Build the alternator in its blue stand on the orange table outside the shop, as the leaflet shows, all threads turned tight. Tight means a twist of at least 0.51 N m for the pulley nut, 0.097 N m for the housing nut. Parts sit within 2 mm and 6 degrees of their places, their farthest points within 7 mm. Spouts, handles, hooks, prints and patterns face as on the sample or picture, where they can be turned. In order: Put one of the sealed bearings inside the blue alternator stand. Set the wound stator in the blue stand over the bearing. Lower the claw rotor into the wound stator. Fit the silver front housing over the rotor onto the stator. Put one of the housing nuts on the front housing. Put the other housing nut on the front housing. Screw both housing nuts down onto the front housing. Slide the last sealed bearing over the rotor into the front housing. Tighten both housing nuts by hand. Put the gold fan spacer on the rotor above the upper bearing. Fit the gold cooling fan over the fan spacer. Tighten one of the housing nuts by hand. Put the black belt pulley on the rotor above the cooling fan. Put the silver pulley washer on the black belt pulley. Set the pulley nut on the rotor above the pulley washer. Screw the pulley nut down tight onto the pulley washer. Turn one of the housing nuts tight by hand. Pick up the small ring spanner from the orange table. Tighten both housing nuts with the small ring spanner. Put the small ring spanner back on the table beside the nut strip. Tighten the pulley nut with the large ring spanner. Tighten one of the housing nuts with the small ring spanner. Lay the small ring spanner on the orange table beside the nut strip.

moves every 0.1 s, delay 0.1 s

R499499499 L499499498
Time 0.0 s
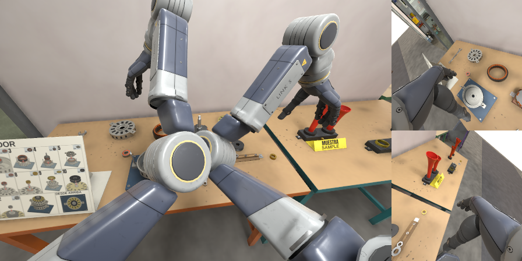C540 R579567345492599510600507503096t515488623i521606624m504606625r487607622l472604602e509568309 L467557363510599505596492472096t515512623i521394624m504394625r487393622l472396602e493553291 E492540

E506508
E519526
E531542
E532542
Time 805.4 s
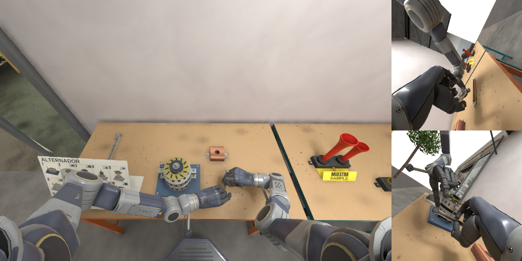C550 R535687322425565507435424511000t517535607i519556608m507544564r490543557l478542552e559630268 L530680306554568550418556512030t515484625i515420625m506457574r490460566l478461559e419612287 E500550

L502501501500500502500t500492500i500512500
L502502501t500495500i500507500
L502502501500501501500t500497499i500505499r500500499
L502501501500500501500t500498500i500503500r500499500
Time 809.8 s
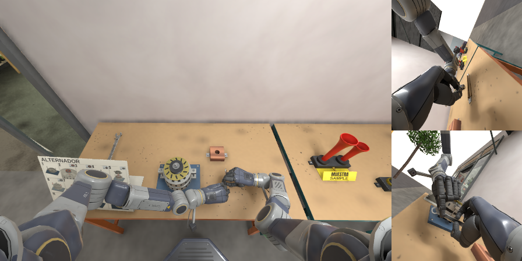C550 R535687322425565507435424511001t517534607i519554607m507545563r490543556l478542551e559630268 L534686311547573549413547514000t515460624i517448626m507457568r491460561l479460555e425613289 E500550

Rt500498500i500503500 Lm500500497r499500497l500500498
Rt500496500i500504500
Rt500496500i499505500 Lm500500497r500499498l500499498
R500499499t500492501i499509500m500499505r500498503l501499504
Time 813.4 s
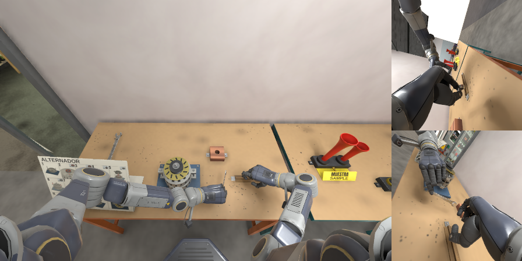C550 R564683323471594518419466548013t517527606i518567608m507543574r490540566l479539559e552635249 L531688311541576551409531526000t515460624i517448626m507455563r490457556l478459551e423612290 E500550

L490507499508510514500
L490507500509510515500e496523467
L491507500509509515500e500523467
L490508500508509515500e504514480
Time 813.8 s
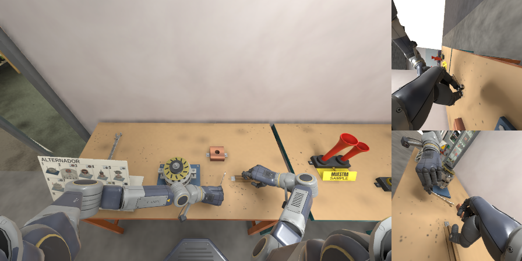C550 R564683323471594518419466548013t517527606i518567608m507543574r490540566l479539559e552635249 L526692312531577556410506542000t515460624i517448626m507455563r490457556l478459551e420618280 E500550

L491508500508509515500e507507492
L493508500508509514500
L495508500506507512500
L495509499505505509500
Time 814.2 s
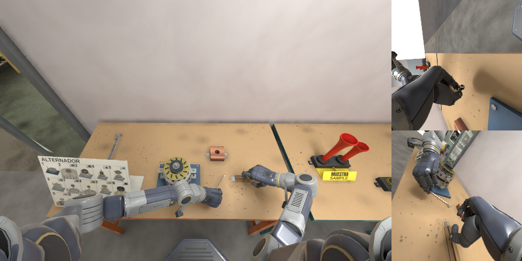C550 R564683323471594518419466548013t517527606i518567608m507543574r490540566l479539559e552635249 L522695313522576561418481553000t515460624i517448626m507455563r490457556l478459551e423622275 E500550

L496511499504505507500t505479491
L497513499504505507500
L498513499504504507500
L500511498503503505500
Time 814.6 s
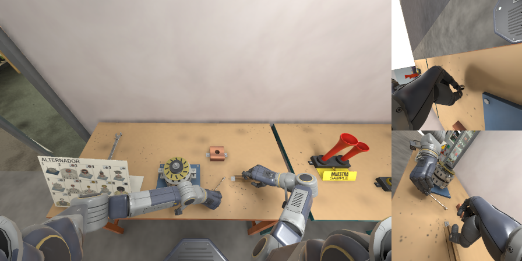C550 R564683323471594518419466548013t517527606i518567608m507543574r490540566l479539559e552635249 L520701313518574565425467558000t516460624i517448626m507455563r490457556l478459551e426623276 E500550

L500507498502502503500
hold
hold
hold
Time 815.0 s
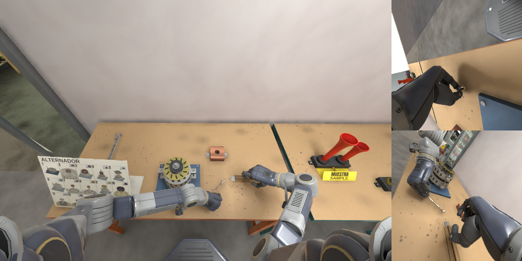C550 R564683323471594518419466548013t517527606i518567608m507543574r490540566l479539559e552634249 L520704313516573566429462559000t516460624i517448626m507455563r490457556l478459551e428624275 E500550

L499500499
L500502499
L500503499
L500503499
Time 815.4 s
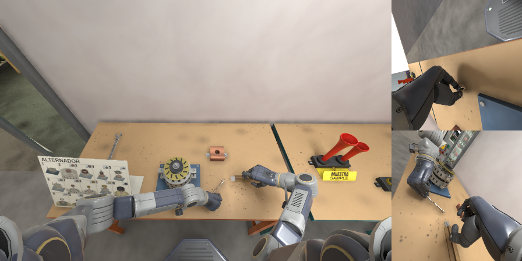C550 R564683323471594518419466548013t517527606i518567608m507543574r490540566l479539559e552634249 L520705313516573566429462559000t516460624i517448626m507455563r490457556l478459551e429624275 E500550

L499503499
hold
hold
hold
L500499499t502489496i501511495
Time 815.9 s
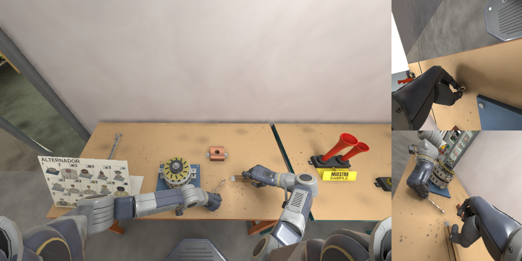C550 R564683323471594518419466548013t517527606i518567608m507543574r490540566l479539559e552635249 L520706313516573566429462559000t516460624i517448625m507455563r490457556l478459551e429624275 E500550

L500498499t500499500i500501500
Lt500501500i500499500
L499498500t501503500i501498500
L499497499t500503499i500497499
